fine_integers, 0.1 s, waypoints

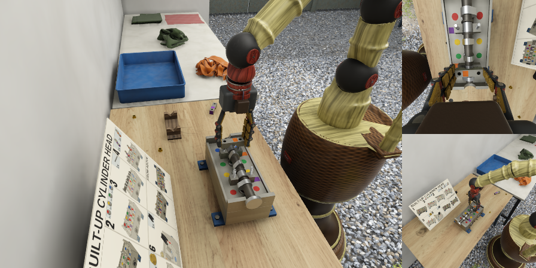R 512 144 160, 0 -1 -100, 100 2 0, 71. Base. Camera 722 709 659, -15 -76 -63, -98 18 1
51203,14365,15983,21969,22384,-147,7132,0,0,0

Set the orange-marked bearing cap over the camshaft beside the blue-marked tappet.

51267,14411,14590,21969,22353,201,6170,-7,3,4
